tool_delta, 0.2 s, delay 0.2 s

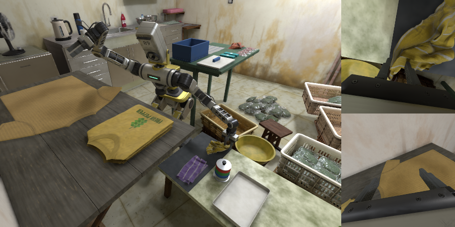R -544 253 978, -75 46 -47, -54 -1 84, 110. L 420 968 974, 0 100 0, -69 0 73, 38. Base. Camera 1003, -1 56 83, 100 2 0

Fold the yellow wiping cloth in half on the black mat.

R500500500 L500530471500500544509 B500500500
